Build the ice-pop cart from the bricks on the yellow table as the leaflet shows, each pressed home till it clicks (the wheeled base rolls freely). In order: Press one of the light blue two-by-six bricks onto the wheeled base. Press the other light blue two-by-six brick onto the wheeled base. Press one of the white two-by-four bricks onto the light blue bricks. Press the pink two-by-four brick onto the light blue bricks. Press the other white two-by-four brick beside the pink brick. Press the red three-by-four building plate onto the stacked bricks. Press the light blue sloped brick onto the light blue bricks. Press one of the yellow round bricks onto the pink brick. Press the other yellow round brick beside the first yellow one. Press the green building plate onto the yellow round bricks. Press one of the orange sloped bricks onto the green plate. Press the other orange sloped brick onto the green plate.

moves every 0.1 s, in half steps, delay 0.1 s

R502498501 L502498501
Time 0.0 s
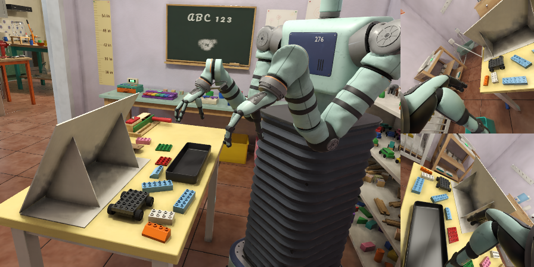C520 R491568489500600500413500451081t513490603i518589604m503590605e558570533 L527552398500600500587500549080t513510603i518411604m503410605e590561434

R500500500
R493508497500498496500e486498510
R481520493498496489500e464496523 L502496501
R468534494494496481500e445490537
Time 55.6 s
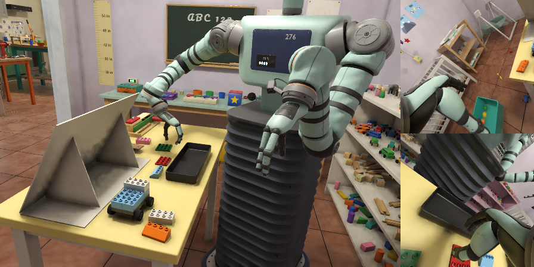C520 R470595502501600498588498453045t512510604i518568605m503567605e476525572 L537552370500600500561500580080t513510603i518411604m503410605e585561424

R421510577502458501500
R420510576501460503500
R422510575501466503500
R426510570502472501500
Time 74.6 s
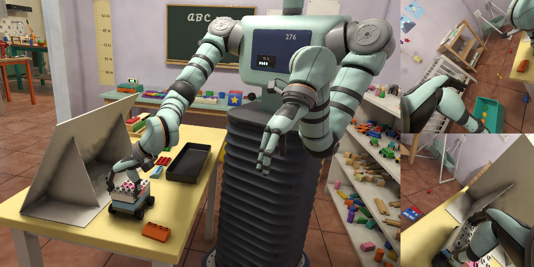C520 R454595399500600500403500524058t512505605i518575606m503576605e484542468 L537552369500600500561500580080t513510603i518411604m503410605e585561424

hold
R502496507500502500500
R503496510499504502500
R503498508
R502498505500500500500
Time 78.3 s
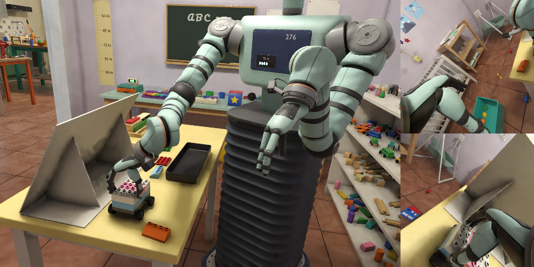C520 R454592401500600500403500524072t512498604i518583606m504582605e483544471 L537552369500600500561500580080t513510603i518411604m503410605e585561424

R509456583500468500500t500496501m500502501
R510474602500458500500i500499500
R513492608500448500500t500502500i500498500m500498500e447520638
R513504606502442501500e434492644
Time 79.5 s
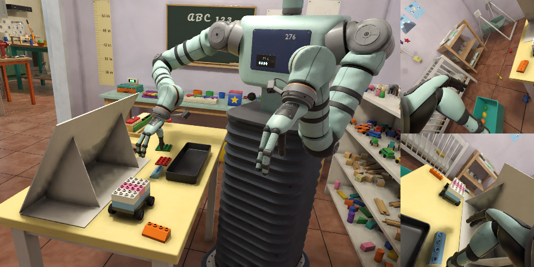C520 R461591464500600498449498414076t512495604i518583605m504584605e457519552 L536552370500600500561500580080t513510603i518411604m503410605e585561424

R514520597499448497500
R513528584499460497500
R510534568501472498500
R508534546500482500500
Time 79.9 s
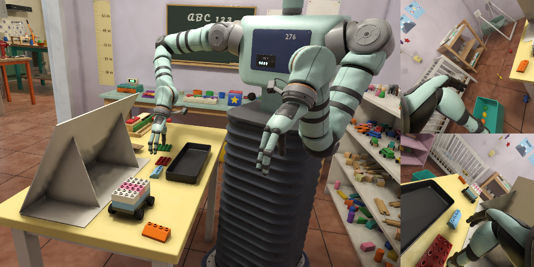C520 R464597482501600498478498402076t512495604i518583605m504584605e459506561 L537552370500600500561500580080t513510603i518411604m503410605e585561424

R506528524500490500500
R503516510
hold
hold
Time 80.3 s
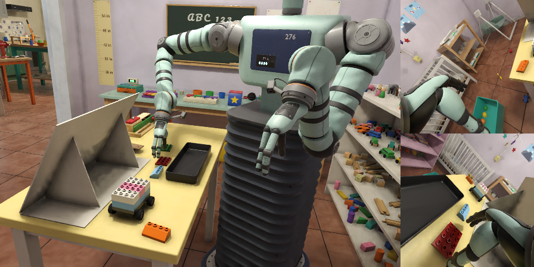C520 R464602485501600498482498402076t512495604i518583605m504584605e460508562 L536552370500600500561500580080t513510603i518411604m503410605e585561424

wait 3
R503496499
hold
hold
R504498500
hold
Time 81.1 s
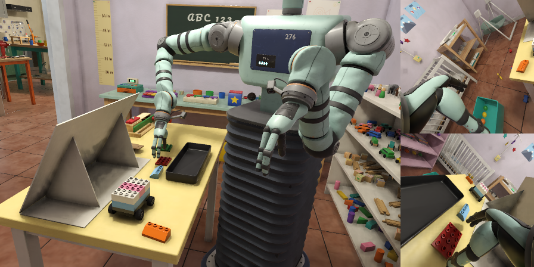C520 R464602485501600498482498402076t512495604i518583605m504584605e460508562 L536552370500600500561500580080t513510603i518411604m503410605e585561424

hold
R502496501t500499500i499501500m500495499
Rt500497500i497503499m500476494
Rt500496500i496505499m501458476
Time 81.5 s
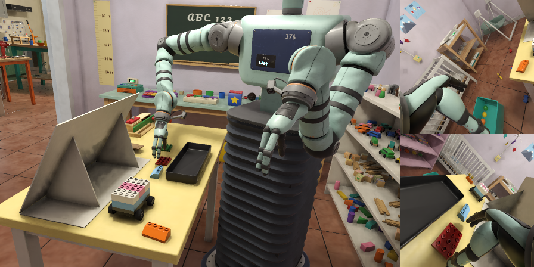C520 R464602485501600498482498402074t512494604i517584605m504577604e460508562 L536552370500600500561500580080t513510603i518411604m503410605e585561424

Rt501496499i496505498m501460464
Ri497503499m502476466
Rm502492480
hold
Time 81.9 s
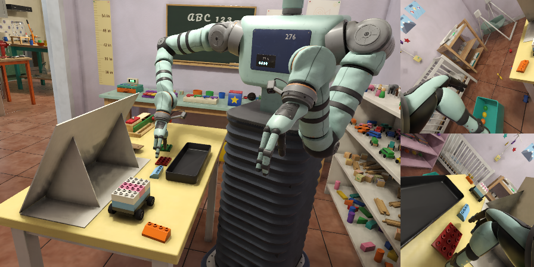C520 R464602485501600498482498402060t513490603i513589604m505538567e460508562 L536552370500600500561500580080t513510603i518411604m503410605e585561424

Rt500499500m500499495
R502498501t499504501i500497501
R502504501502500501500i500495501
R504512500504500501500i500496501m500500499
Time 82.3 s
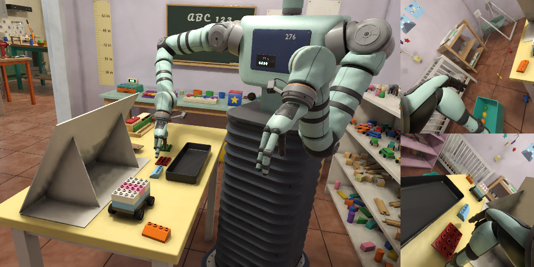C520 R464602485501600499482499402057t512493604i513587605m505537563e460509562 L537552370500600500561500580080t513510603i518411604m503410605e585561424

R504522500503500503500i500497501
R503528499t500501500
R502528501
R504522501
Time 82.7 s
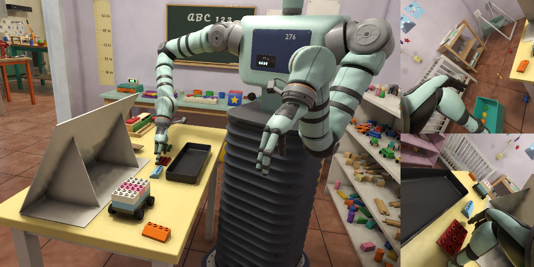C520 R465609485500600500482500402053t512495604i513584605m505537562e461515561 L536552370500600500561500580080t513510603i518411604m503410605e585561424

R504516501
R502510501
hold
hold
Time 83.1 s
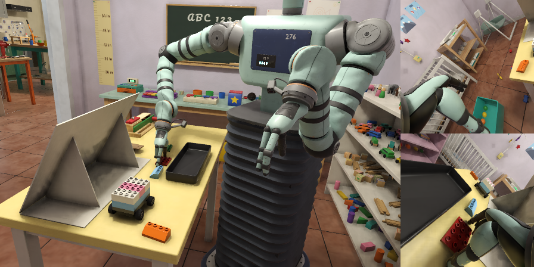C520 R465611485500600500482500402053t512494604i512584605m505537562e462517561 L537552370500600500561500580080t513510603i518411604m503410605e585561424

hold
Rt500503500i500498500
Rt500507496i500496498
hold
Rt500508495i500493496
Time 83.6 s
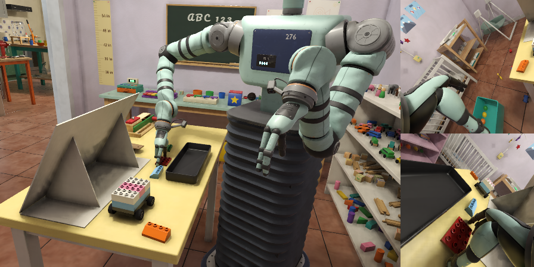C520 R465611485500600500482500402050t512498602i512584604m505537562e462517561 L537552370500600500561500580080t513510603i518411604m503410605e585561424

Rt500507494i500492495
Rt500506493i500492495
Rt500506493i500493494
Rt500503498i500498499
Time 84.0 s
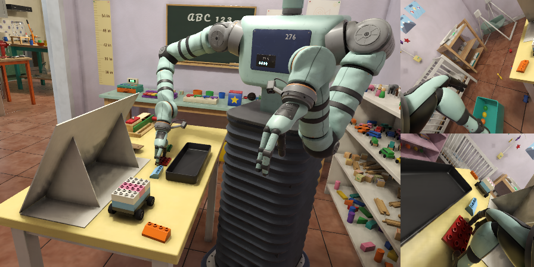C520 R465612485500600500482500402038t512505594i512576598m505537562e462517561 L536552370500600500561500580080t513510603i518411604m503410605e585561424

R503496499t500503502i500495502m500500499
Rt501505502i501493503m500500497
Rt500507500i501491500
R502498501t501508498m500500497
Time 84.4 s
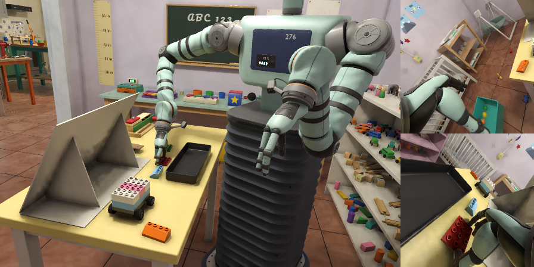C520 R465611485500600500482500402037t512506595i513574599m505537560e462517561 L537552370500600500561500580080t513510603i518411604m503410605e585561424

R502496501t500506499i500495499m500500497
R502494501t500505499
Rm500500498
hold
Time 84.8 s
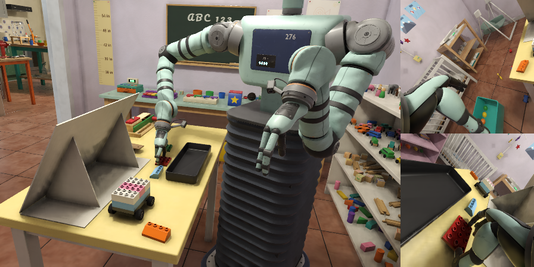C520 R465611485500600500482500402035t513508595i512574598m505537557e462517561 L537552370500600500561500580080t513510603i518411604m503410605e585561424

R502496501t500505499i501494499m500500499
R502490501
R502484501t501507499i501492499m500500498
R502480501
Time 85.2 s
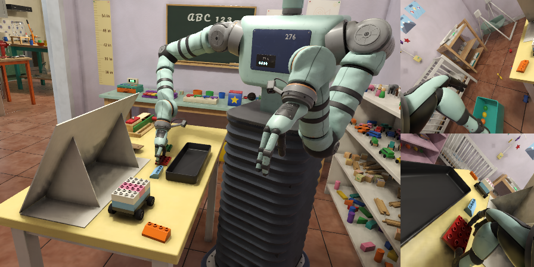C520 R465609485500600500482500402035t513508594i513574598m505537556e461515561 L536552370500600500561500580080t513510603i518411604m503410605e585561424

R503478499
R503468499500502500500i500491499m500501498
R501454496500508500500e486460497
R499436485501516498500e485456494
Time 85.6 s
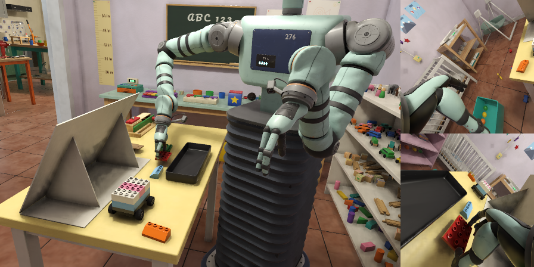C520 R465603485500600500479500402035t513508594i512573598m505538554e459509561 L536552370500600500561500580080t513510603i518411604m503410605e585561424

R496424471501524498500
R495428451499532497500
R493438435499540497500
R492454426499544497500t500503500i501498500m500500499
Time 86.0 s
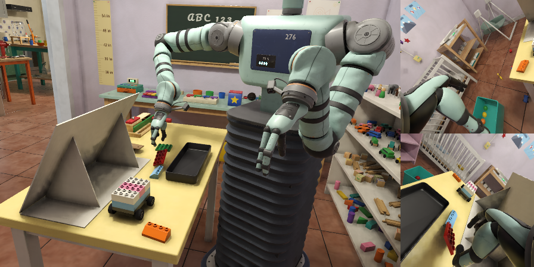C520 R463588474502600500456501410025t514514593i513565597m505538553e457507558 L537552370500600500560500580080t513510603i518411604m503410605e585561424

R492468420499546497500t499494499i500507497m500499509
R491478417499548497500t500497497i500504494
R490486419498550499500t500498497
R492490420498552499500t500502498i500498497e506590410
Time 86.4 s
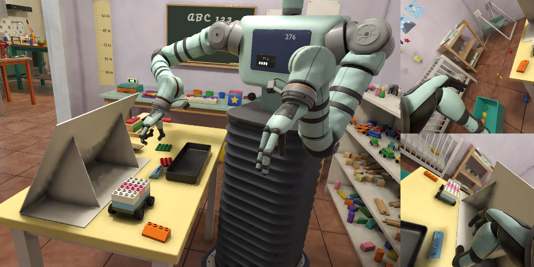C520 R460583456504600498427502432029t513511591i513569592m505537562e456526545 L536552370500600500561500580080t513510603i518411604m503410605e585561424

R494492431498544499500t500504499i500496499
R498494465t500505500i500495500
R501496492499506502500i500495500
Ri500495500
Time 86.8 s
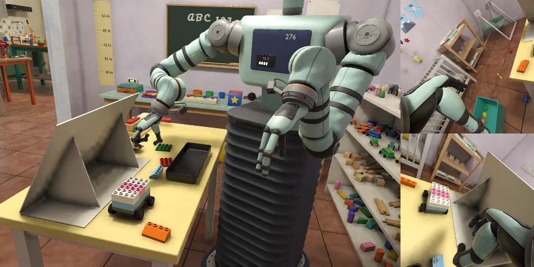C520 R459582447505600496415502448022t513516591i513564591m505537562e457535534 L537552369500600500561500580080t513510603i518411604m503410605e585561424

Ri500495500
Ri501495500
Rt500496500i501495500
Ri501495500
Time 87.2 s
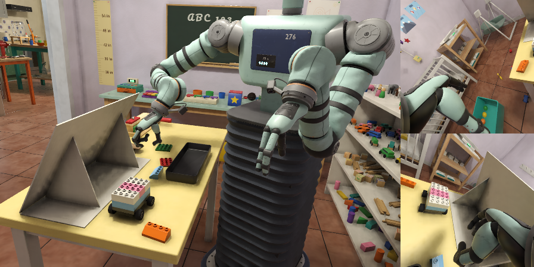C520 R459582447504600496415501448019t513516591i514558591m505537562e457535534 L536552370500600500561500580080t513510603i518411604m503410605e585561424

Ri501495500
Ri500495500
Ri500495500
Ri500495500
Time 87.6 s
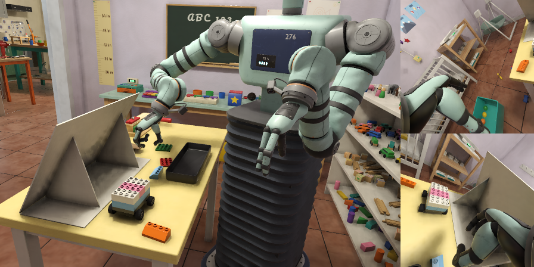C520 R459582447504600496415501448019t513513591i515553591m505537562e457535534 L537552370500600500561500580080t513510603i518411604m503410605e585561424

Ri501495500
Ri501495500
Ri501495500
Ri500495500
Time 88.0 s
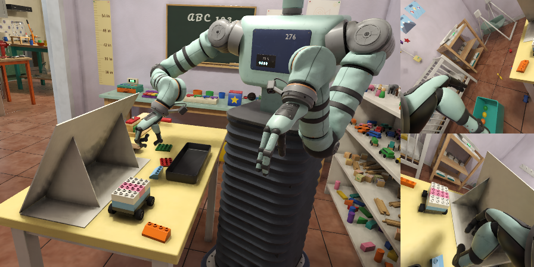C520 R459582447504600496415501448016t513513591i516547592m505537562e457535534 L536552370500600500561500580080t513510603i518411604m503410605e585561424

Ri500495500
Rt500503499i500499499
Rt500502500i500499500
Rt500505500i500499500
Rt500505500i500498500
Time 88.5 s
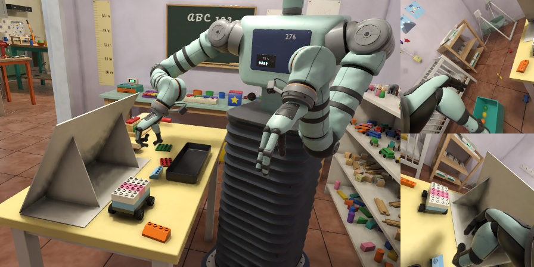C520 R459582447504600496415501448013t513515590i516544591m505537562e457535534 L536552370500600500561500580080t513510603i518411604m503410605e585561424

Rt501505500
Rt501505500
Rt501505500
Rt501505500
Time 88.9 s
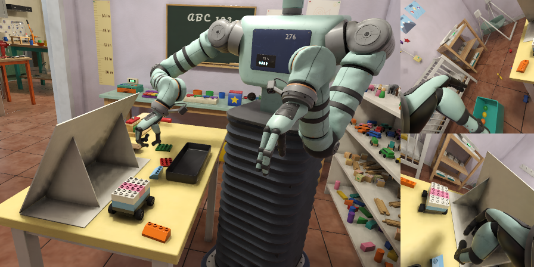C520 R459582447504600496415501448006t514521591i516542591m505537562e457535534 L537552370500600500561500580080t513510603i518411604m503410605e585561424

Rt500505500
Rt500505500
R502486501500498500500t500501500i499511500
R502464501500494500500t500494501i498516500
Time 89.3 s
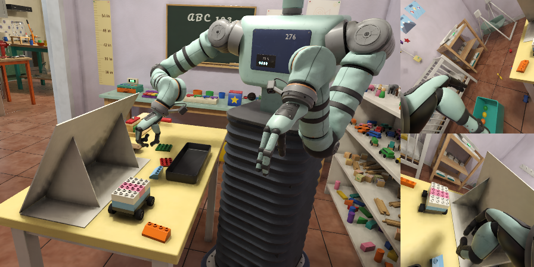C520 R459582447504600496415502448000t514527591i516542591m505537562e457535534 L537552370500600500561500580080t513510603i518411604m503410605e585561424

R502438501500488500500t499488500i497520500
R502414501502480501500t497484500i498519500
R500398504501472503500t498485504i498519506
R497394514501464503500t499484510i499518512
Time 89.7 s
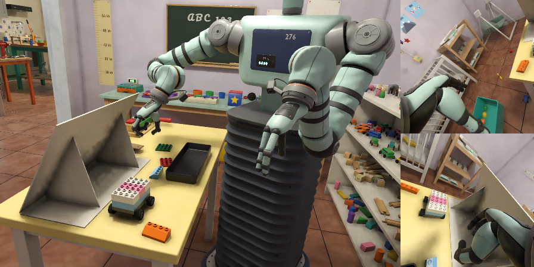C520 R459567447504600497422501438024t513514591i513565592m505537562e452523535 L536552370500600500561500580080t513510603i518411604m503410605e585561424

R490412531502458501500t500484512i499516512
R481458557502454501500t502487509
R480506576502452501500
R487542579499450502500t500498502i501501501
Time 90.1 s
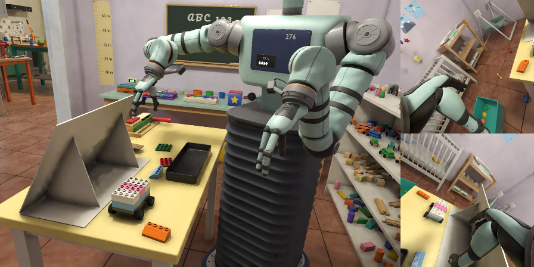C520 R456554457503600499446501416051t513496604i512584605m505537562e453502552 L536552369500600500561500580080t513510603i518411604m503410605e585561424

R502562574499450502500t499499501
R521570568501450503500
R539572562501452503500
R548576555499454502500
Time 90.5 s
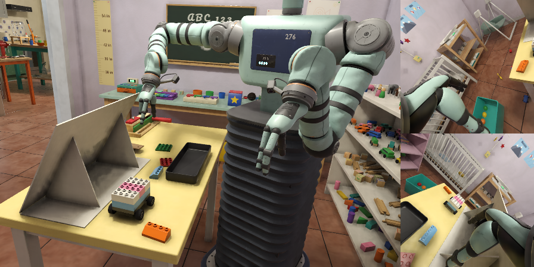C520 R458569473501600500481501402054t513495605i513585605m505537562e458492562 L537552370500600500561500580080t513510603i518411604m503410605e585561424

R545580545499458502500
R537586533500464500500
R526584521500470500500
R515574510501478503500
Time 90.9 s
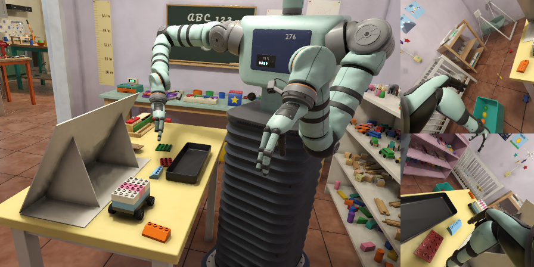C520 R466588481501600500511500401053t513495605i513585605m505537562e459502562 L537552370500600500561500580080t513510603i518411604m503410605e585561424

R509558505501486503500
R506542502500492500500
R504526501500494500500
R502510501
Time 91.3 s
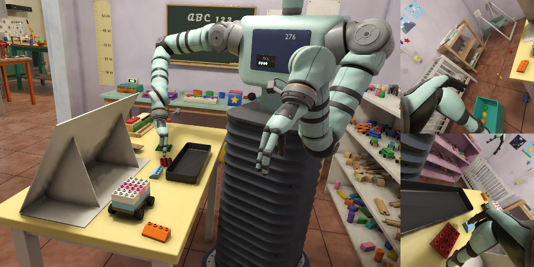C520 R467600482500600499521499402053t513495605i513585605m505537562e458509559 L536552370500600500561500580080t513510603i518411604m503410605e585561424

R502500501
hold
hold
R503504499502502501500
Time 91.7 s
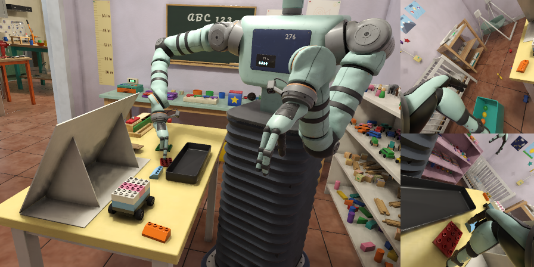C520 R467602483500600500522500402053t513495605i513585605m505537562e458509559 L537552370500600500561500580080t513510603i518411604m503410605e585561424

R505514498
R505522498500502500500
R503526497
R503526499
